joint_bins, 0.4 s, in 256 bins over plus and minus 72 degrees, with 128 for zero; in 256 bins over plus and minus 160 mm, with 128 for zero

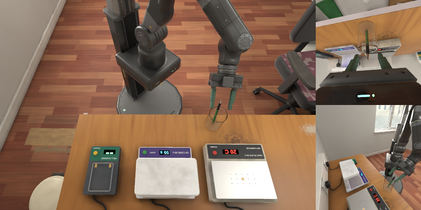R joints -3 23 100 119 -43 -84, 526 -76 128, 46 -57 -68, 78 63 -1, 57. Torso joints 388. Camera 599 -483 733, -35 34 -87, 70 71 -1

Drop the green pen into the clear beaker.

123 114 126 141 115 112 215 128
